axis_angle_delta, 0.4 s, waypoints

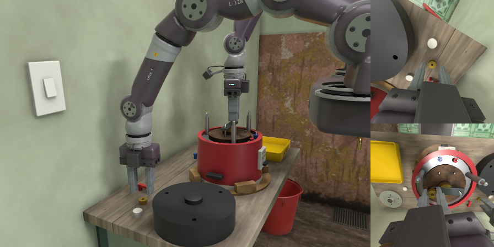R 382 -28 191, -1 -1 -100, -24 97 0, 21. L 522 272 45, 1 0 -100, 96 28 1, 36. Base. Camera 59 804 402, 50 -83 -25, -86 -51 -3

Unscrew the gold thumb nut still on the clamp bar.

right position: 0.0 0.0 0.0; rotation: -0.54 0.84 0.01 0.1; gripper: 3.2
left position: 0.0 0.0 0.0
base: 0.0 0.0 0.0
